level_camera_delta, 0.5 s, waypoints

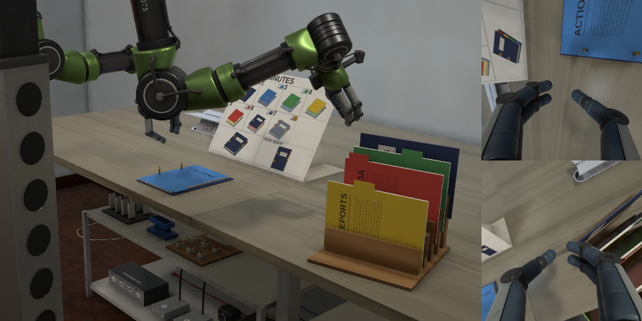R 244 298 1412, 43 85 30, 38 13 -91, 16, tips 0 -17 146, 12 16 147, -12 16 146. L -206 462 1865, 37 87 33, -64 50 -58, 29, tips 0 24 145, 12 -23 147, -12 -23 147. Base. Camera 565, 1 28 96, 100 -2 0

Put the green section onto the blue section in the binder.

R584496407513586553501t500500500i500500500m500500500 L500500500500500500501t500500500i500501500m500501500 B500500500
